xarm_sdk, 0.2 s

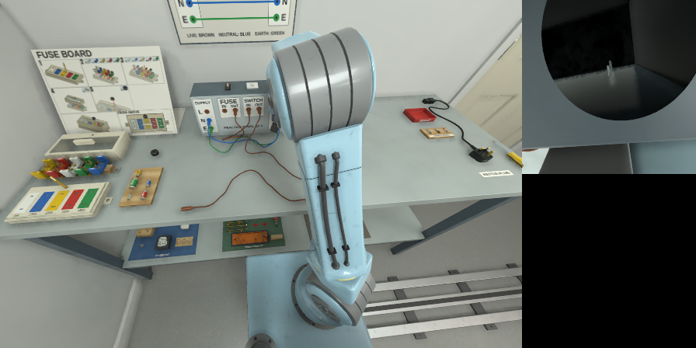R 590 75 935, 39 1 -92, 0 -100 -1, 10. Camera 14 178 1330, 62 -5 -78, -9 -100 0
arm.set_servo_cartesian([589.8, 75.3, 934.6, -179.6, -23.0, 0.1])
arm.set_gripper_position(115)

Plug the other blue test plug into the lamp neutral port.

arm.set_servo_cartesian([601.5, 75.3, 933.6, -179.6, -23.6, 0.2])
arm.set_gripper_position(0)
